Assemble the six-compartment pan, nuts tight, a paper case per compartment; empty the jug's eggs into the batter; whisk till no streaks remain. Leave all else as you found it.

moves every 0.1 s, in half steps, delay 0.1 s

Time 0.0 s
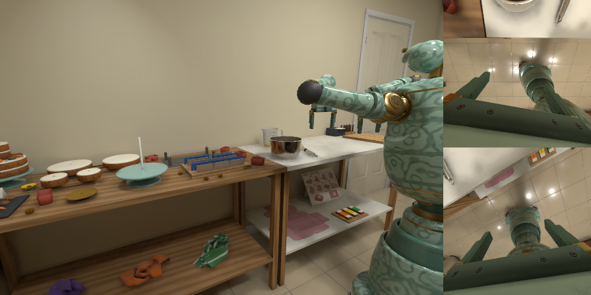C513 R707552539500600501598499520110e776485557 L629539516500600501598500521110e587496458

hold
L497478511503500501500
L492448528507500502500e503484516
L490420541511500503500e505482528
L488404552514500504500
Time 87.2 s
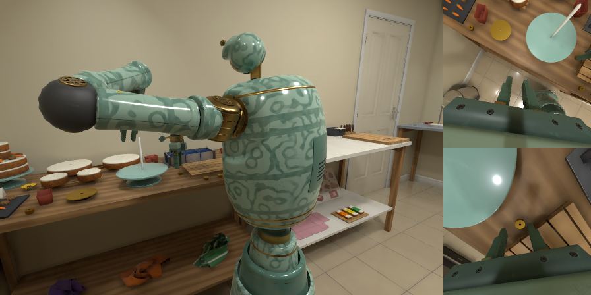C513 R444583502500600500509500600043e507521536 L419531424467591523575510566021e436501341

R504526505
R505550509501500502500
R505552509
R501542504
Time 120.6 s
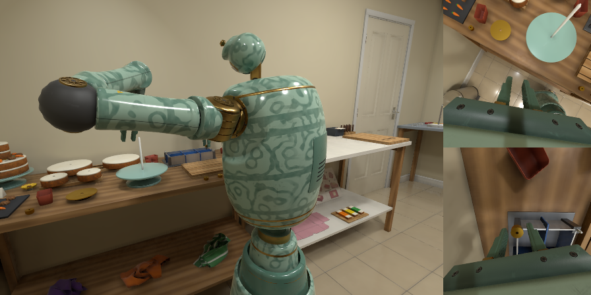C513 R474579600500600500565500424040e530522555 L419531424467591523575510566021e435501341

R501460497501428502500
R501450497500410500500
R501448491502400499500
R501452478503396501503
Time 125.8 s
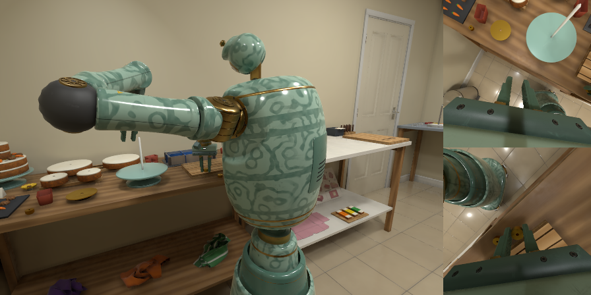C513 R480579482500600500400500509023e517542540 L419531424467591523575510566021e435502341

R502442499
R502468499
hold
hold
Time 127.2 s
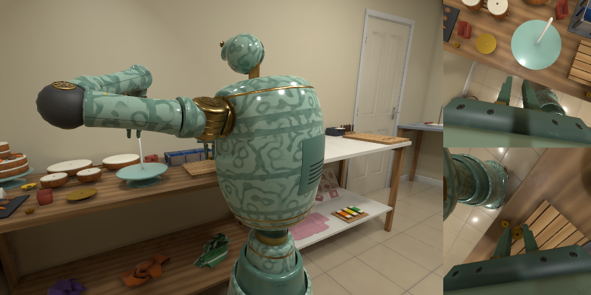C513 R488571491500600500404500528023e537535543 L416531447472591530586510550021e414501366

B506511429
B505511431
B505510438
B504508448
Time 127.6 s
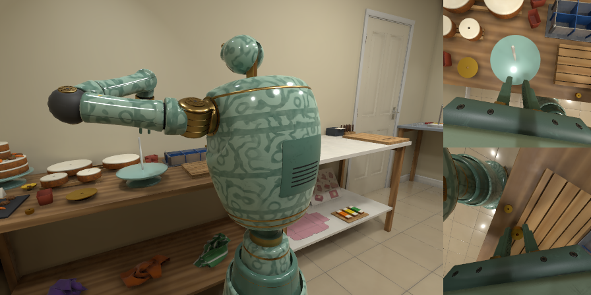C513 R498571501500600500412500548023e556535541 L419532473479591535595510530021e400501393

B503506459
B502504472
B501503486
hold
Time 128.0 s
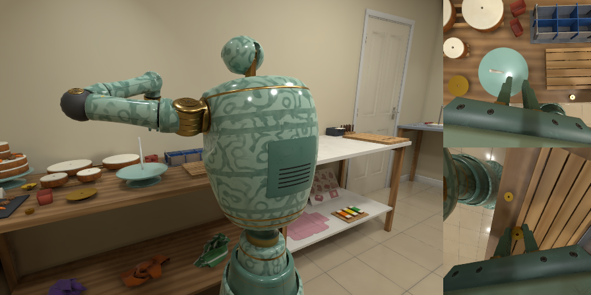C513 R504571505500600500418500558023e565535538 L423531485483591537598510519021e395501406

hold
hold
hold
hold
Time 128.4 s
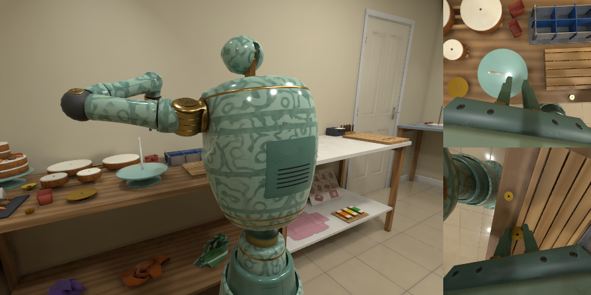C513 R504571504500600500418500558023e565535538 L422531485483591537598510519021e395501405

hold
L480508484500484494520
L457518466500464487500
L435528450501446483500
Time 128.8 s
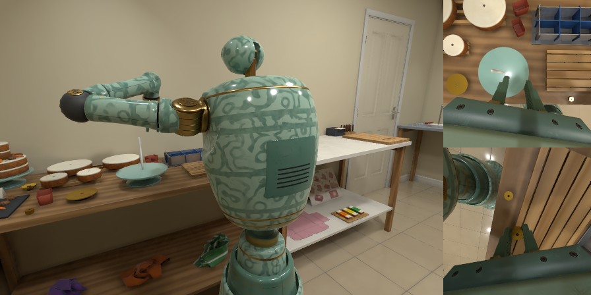C513 R504571504500600500418500558023e565535538 L418534482483592535595506532041e396504401

L421534440501434478500
L415538433503428476500
L412540430501424477500
L410540431500424475500
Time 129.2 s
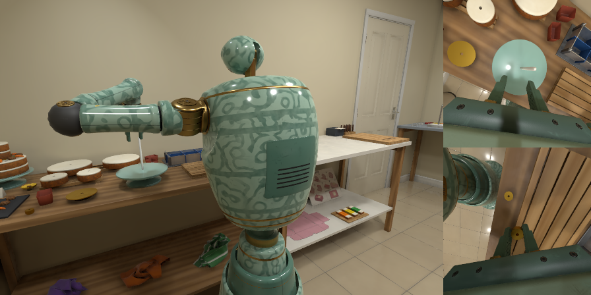C513 R504571504500600500418500558023e565535538 L399542468484595527565490576041e400512385

L410540431500424475500
L410542431500422475500e524520456
L410540431501422477500e519516468
L408540431500422481500e515512474
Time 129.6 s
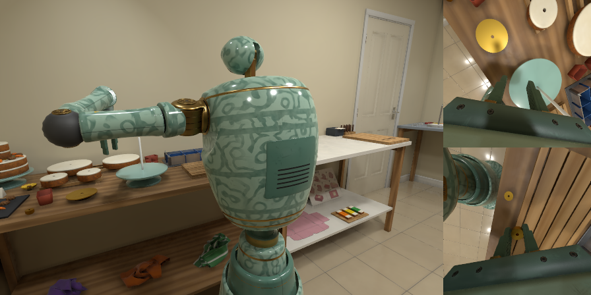C513 R504571504500600500418500558023e565535538 L379551453490598520509481598041e405516375

L408540433498422486500e508504485
L410538431496422489500e502500493
L410538431494422489500e496498501
L408540433495420491500e491496511
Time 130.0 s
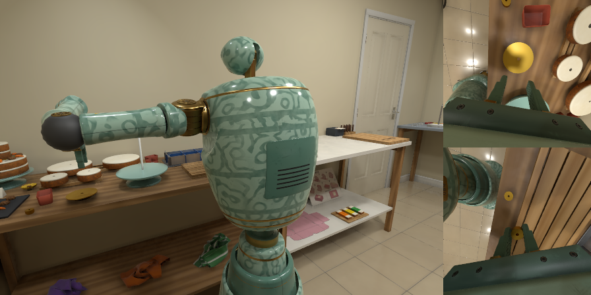C513 R504571504500600500418500558023e564535538 L359560437492599512450486585041e406517373

L407538434493420492500e485492524
L408538433493422492500e481490538
L411540435493422492500
L417540439495426491500
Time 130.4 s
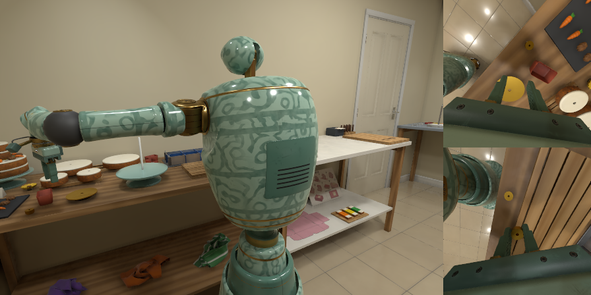C513 R504571504500600500418500558023e565535538 L339570422496600503409495542041e402515381

L426542447496434493500
L449550466495458497500
L477552487498482501500
L491532499499494503500
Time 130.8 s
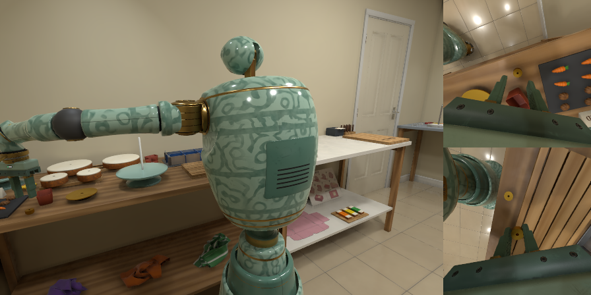C513 R504571504500600500418500558023e565535538 L328581414501600500400501509041e397515394

L498510501
hold
hold
hold
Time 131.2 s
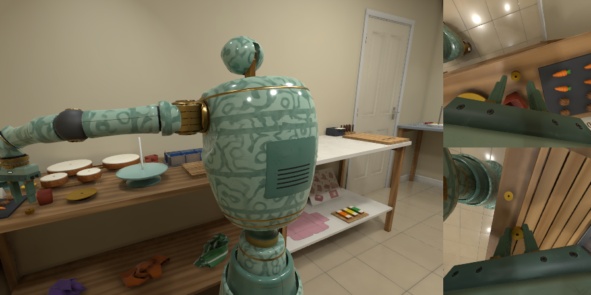C513 R504571504500600500418500558023e565535538 L328582414500600500400500509041e397515394

hold
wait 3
L503526501502500499500
L504550501
L504552499
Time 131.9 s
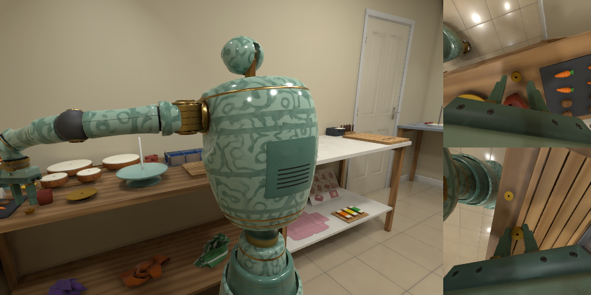C513 R504571504500600500418500558023e565535538 L328587414500600501400500509041e396517396

L504540499
L502522499500500500500
hold
hold
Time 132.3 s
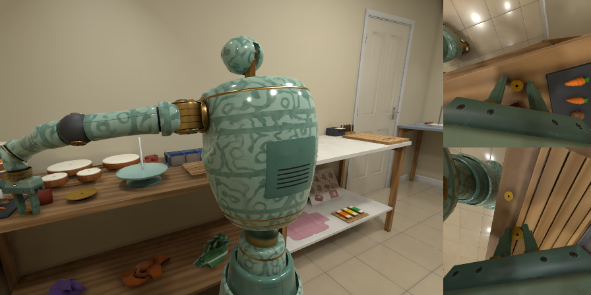C513 R504571504500600500418500558023e565535538 L328593414500600500400500509041e396519398

L501500497500500500460
L501500497500500500460
L501500497500500500469
hold
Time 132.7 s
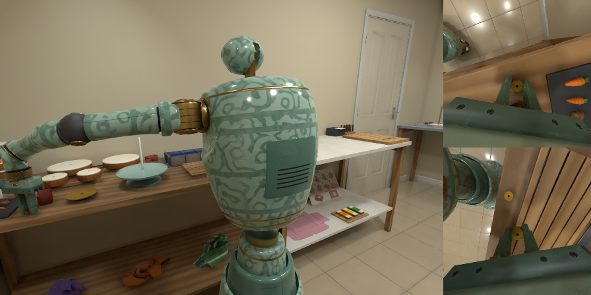C513 R504571504500600500418500558023e565535538 L328593414500600501400500509023e396519397

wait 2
R494496521500482500500 L500462500
R488494548500462500500 L501424502
R483492571501444502500e510506499 L504400507500502500500
R477490590501428502500e507494502 L514396516500504500500
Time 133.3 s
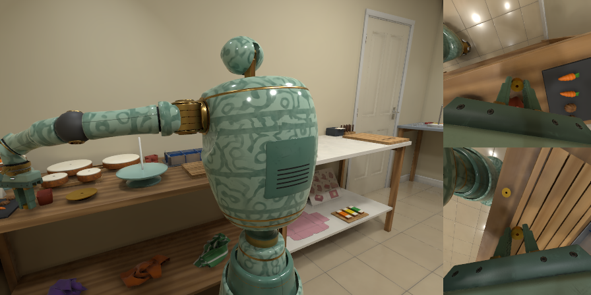C513 R502570511501600500409501541023e566536538 L328583414500600501400500509023e397515393

R473488604501416502500e501490502 L533416544499510498500
R471488611503412503500e492492501 L553444571499516498500
R470488613503410503500e483490499 L565460588500520500500
R469486611503412503500e474486498 L568470591499522498500
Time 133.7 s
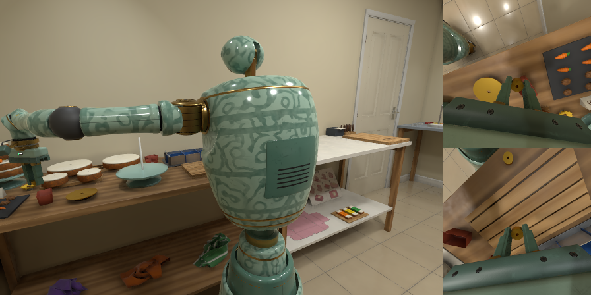C513 R496568534501600499402501478023e564534538 L337567426500600500402500518023e399513387

R470484613503410503500e465484495 L571474593501522497500
R470486613503410503500e449490485 L572474596501522497500
R471488604504418505500e438494478 L572474596501524497500
R476494588503428503500 L571474594501524497500
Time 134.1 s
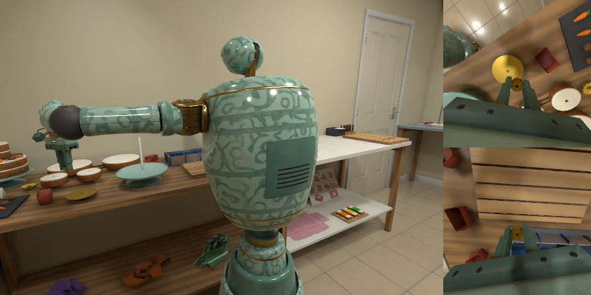C513 R490565558501600499437499423023e553531535 L351561446500600500406500534023e398512391

R484512560504448501500 L571476594502522499500
R492528532504470501500e479504488 L571476594500522500500e489480550
R497522516e491512492 L571478594499522498500e490468558
Re494508496 L571480593501522497500e493464561
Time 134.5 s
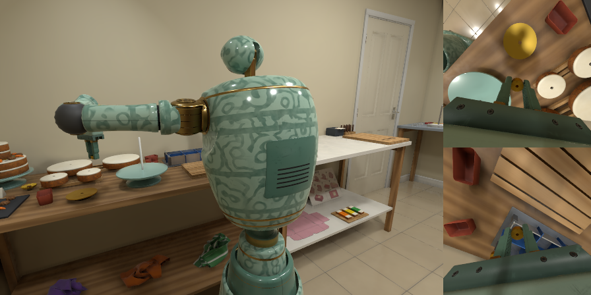C513 R487568570501600500466500406023e546531532 L367556466500600500413500550023e395508402

L571490593502522499500e495470567
R499498498 L570498591502522499500
L570506591500522500500
R502498499500498500500 L571510593500522500500
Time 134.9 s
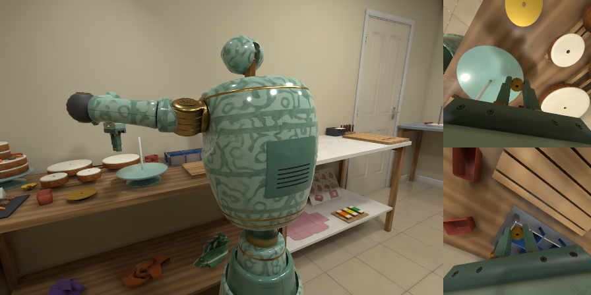C513 R487569570500600500466500406023e545531532 L382554487500600500423500563023e395502418

L571512594502524499500
L568514591502522499500
R499498498 L571514593502522499500
L571512593502522499500
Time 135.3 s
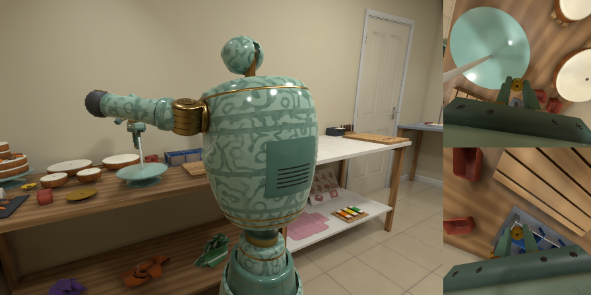C513 R487569570500600500466500406023e546531532 L397557507500600500435500576023e399501438

L569512593502522499500
L569514593502522499500
L571514593502522499500
L567516587502522499500
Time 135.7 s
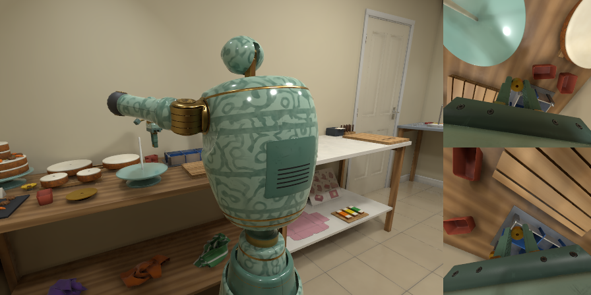C513 R487569570500600500466500406023e545531532 L412560528500600500448500586023e408502458

L549528566502516499500
L528536539502510499500
L511526515
hold
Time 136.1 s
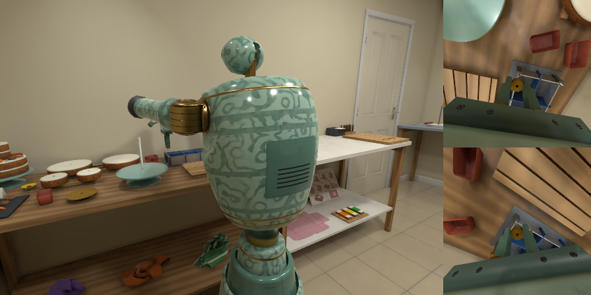C513 R487569570500600500466500406023e545531532 L422566540501600500458500591023e416507468

hold
hold
hold
hold
hold
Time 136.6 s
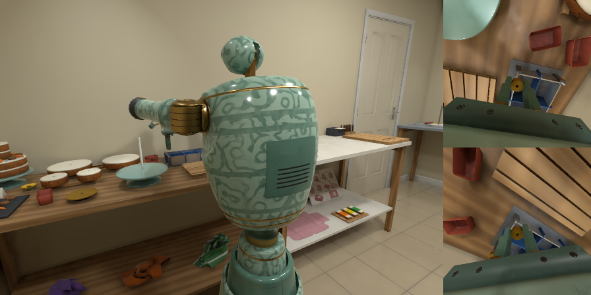C513 R487569570500600500466500406023e545531532 L422567541501600500458500591023e416507468

R503520501 L500518500
R505538503501502502500 L501536502
R503538503 L501536502501500502500
R503524501 L502522499
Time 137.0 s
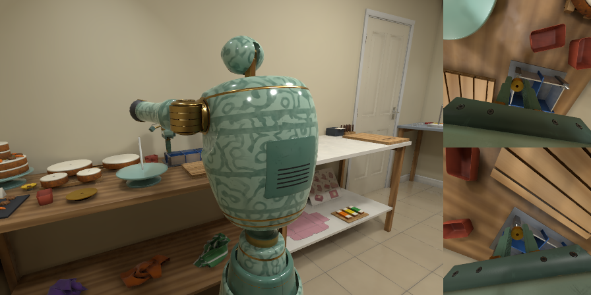C513 R488575571500600500466500406023e546535531 L422573541500600500458500591023e416510469

R501518497 L501516497
R502514499 L499512498
R500508500 L500508500
hold
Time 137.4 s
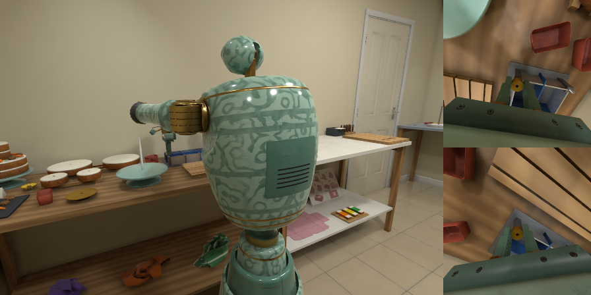C513 R488579571500600500466500406023e547537531 L421576541500600500458500591023e416512469

hold
hold
R502502499 L502504499
R500508500 L500508500
R500510500 L500512500
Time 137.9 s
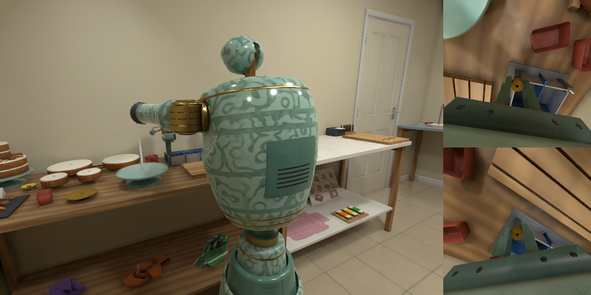C513 R488579571499600500466500406023e546537531 L421576541500600501458499591023e416512469

R500508500500508500500 L500510500500508500500
R500508500497546499500 L500502500500546500500
R499508498497586499500 L500500500500588500500
R499506498497604499500 L500498500499608498500
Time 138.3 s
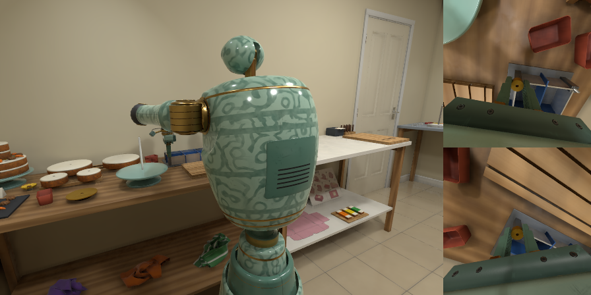C513 R487579571500600500445500417023e546537530 L421578541500600500481499598023e416515469

R500506500497608499500 L500498500499612498500e499512498
R500506500499610498500 L500498500500612500500
R500506500499610498500 L500498500500612500500
R500506500497610499500 L500498500500612500500
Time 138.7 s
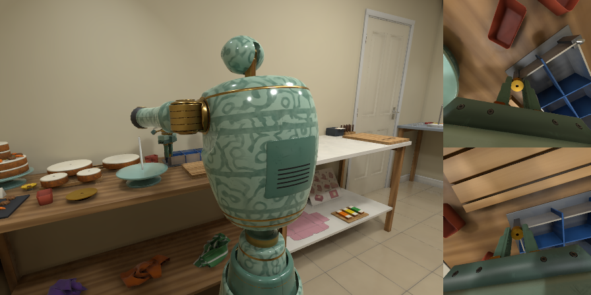C513 R487580571500600500402500482023e546536530 L421578541500600500561500579023e416518468

R500506500498608501500 L500498500500612500500
R500506500499608498500 L500498500499612498500
R502506499499608498500 L500498500499612498500
R502506499497610499500 L498498501500612500500
